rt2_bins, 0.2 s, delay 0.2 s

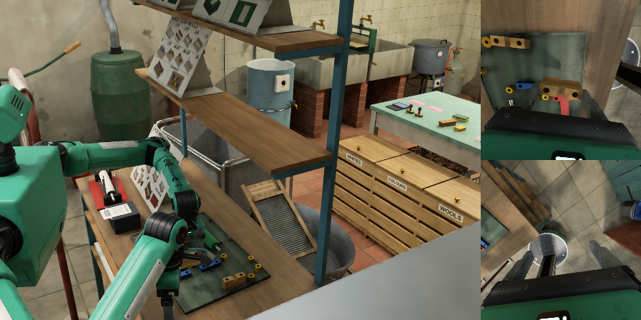R 505 -280 1186, 0 0 -100, 0 -100 0, 110. L 513 145 999, 0 0 -100, -95 -33 0, 79. Base. Camera 621 -1097 1957, 5 90 -44, 100 -5 0

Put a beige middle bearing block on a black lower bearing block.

0 128 128 128 128 128 128 0 107 159 134 128 128 128 94 128 128 128
